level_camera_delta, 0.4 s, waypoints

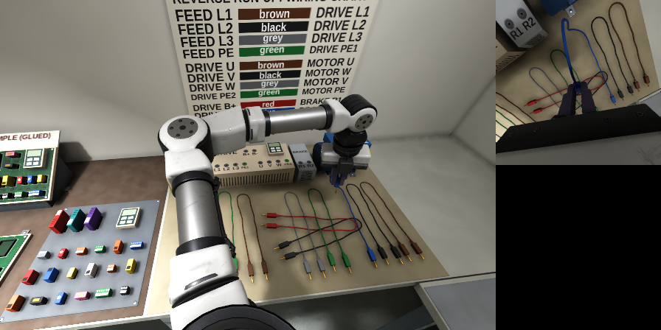R 260 470 432, 11 99 3, 97 -10 -21, 11. Base. Head -6 43. Camera 608, 0 69 73, 100 0 0

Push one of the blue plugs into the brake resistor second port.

R471464603553514489489
